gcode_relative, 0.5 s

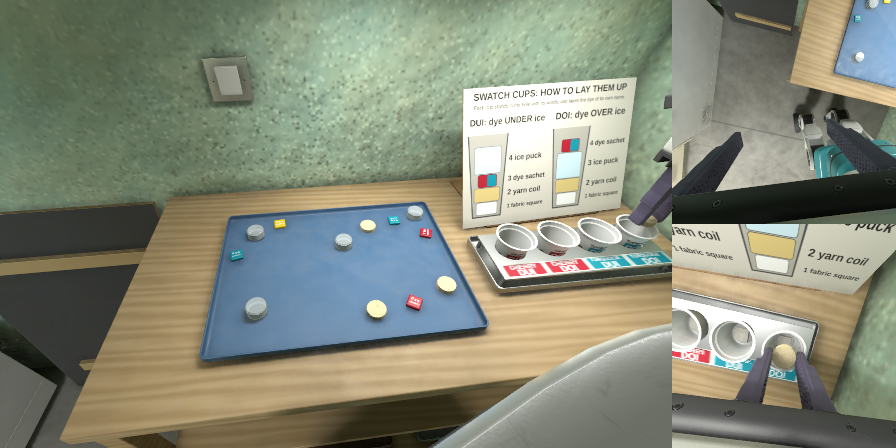R 248 -787 98, -1 0 -100, -30 -95 0, 35. L 341 279 426, 0 0 -100, 0 -100 0, 128. Base. Head -28 43. Camera 143 -39 491, 65 -34 -68, -47 -88 0

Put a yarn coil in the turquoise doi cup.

T1 G91 G1 X0.0 Y0.6 Z-13.8 A0.0 B0.0 C0.0 S49.9
